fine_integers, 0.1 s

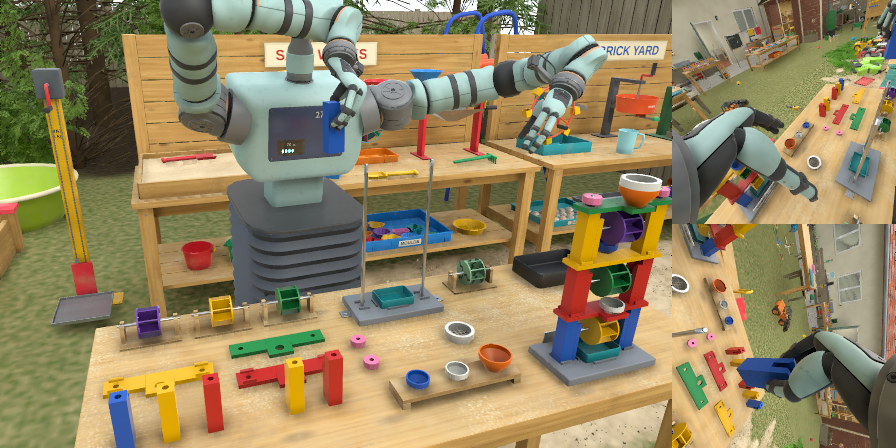R 393 -37 422, 7 -46 -89, 99 17 -1, 18, tips 14 22 104, 17 53 105, 4 53 105. L 476 333 381, -27 -42 -87, -84 54 0, 81, tips 13 10 103, 18 -89 104, 3 -90 105. Base. Camera 1275 -373 594, -87 34 -37, 36 93 1
39303,-3666,42219,17706,20986,-4397,1817,1380,2217,10443,1733,5278,10545,399,5310,10491,47569,33343,38079,12723,-23379,3407,8060,1276,1033,10332,1778,-8905,10425,344,-8955,10524,0,0,0

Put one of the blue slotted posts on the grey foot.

38386,1213,41974,19290,19839,-4628,327,1648,4829,9504,1665,3473,9744,344,4574,10157,47573,33359,38098,12722,-23379,3422,8060,1276,1033,10332,1778,-8904,10425,344,-8955,10524,20,-13,-1
